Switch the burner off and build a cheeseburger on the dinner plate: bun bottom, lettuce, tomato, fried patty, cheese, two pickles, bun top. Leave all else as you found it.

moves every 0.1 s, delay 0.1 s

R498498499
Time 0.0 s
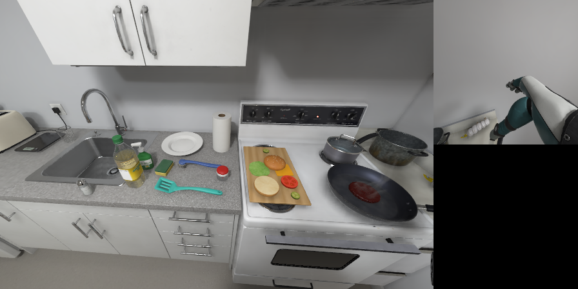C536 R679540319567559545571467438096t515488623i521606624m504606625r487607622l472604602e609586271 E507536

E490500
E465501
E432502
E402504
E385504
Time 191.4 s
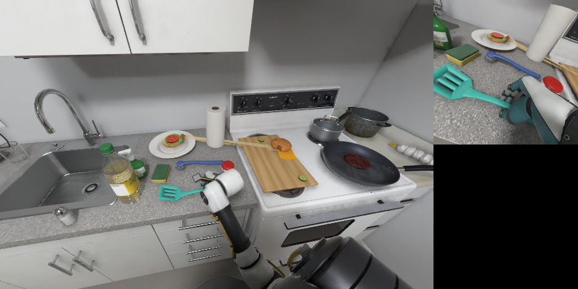C537 R487644357464593497489498599014t515532625i524560626m507562625r490540566l479539559e537637270 E467537

Rt501514495i499490497m499492497r500500497l500500498
Rt503524490i497486495m499490495l501500497
Rt501516494i498489496m500495498r500500497
Rt500503499i499495498m500499500r500500497l501501497
Rt500499501i500496499
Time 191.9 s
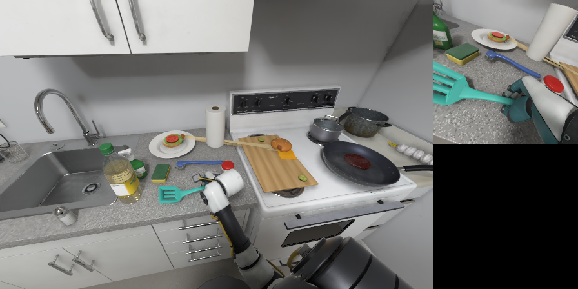C537 R487644356464593497489499599000t516544621i523553624m506553622r490540563l479539557e537637269 E467537

Rr500500497l500500498
Rt500498501i500498500m500501501r500500497l500500498
Rt500498501i500500501m500502502l500500498
Rr500501498l500501498
Rt501499501l500501499
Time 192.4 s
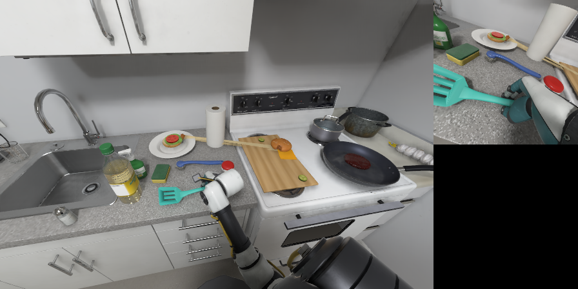C537 R487644356464593497489499599000t515539623i523553625m506555624r490540559l479540553e537637269 E467537

Rm500500501r500502500l500500501
Rr500501501
R499500500r500500502l500499502
R499500500r500499503l500500502
R499500500t500499500i500499500l500500502
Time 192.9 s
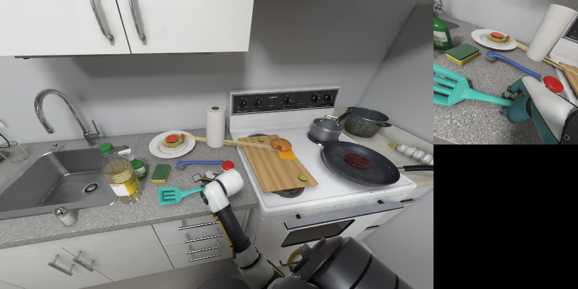C537 R487644357464593497489499599001t515537624i523553625m506554624r490541560l478540554e537637270 E467537

Rr500500503l501500502
Rm500502501l501499502
hold
Rm500501501
Ri500501500m500500501r500500499l500501499
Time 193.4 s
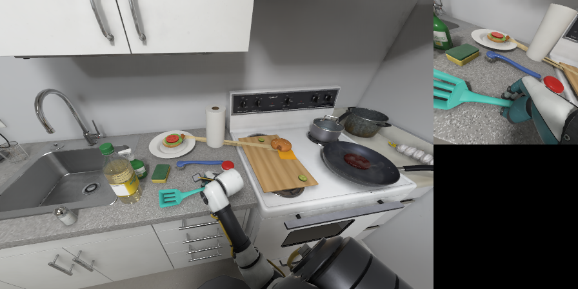C537 R487644357464593497489499599002t515536624i523553625m506554624r491541563l479539557e537637270 E467537

Rt500498500i500503500m500502500
Rt500496500i500505500m500505500
Rt500489500i501513500m500513501r500500501l500500501
Rt500487500i500512499m500517502r500500502
Rt500492500i500511500m500518502l500500502
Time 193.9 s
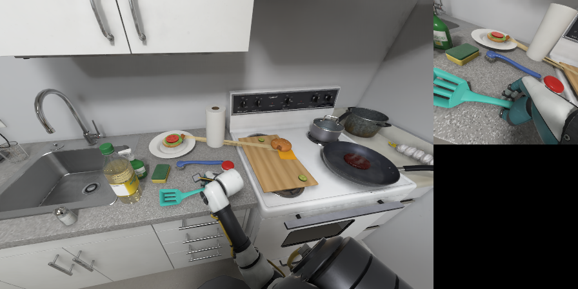C537 R487644357464593497489499599017t515529624i524562625m506560623r491541563l479540557e537637270 E467537

Rt500498500i500505500m501514501r499500502
Rm501510501
Rm501506501l500499501
R500499500500498502500m500503502r500499501
R500498501500495505500m500501502
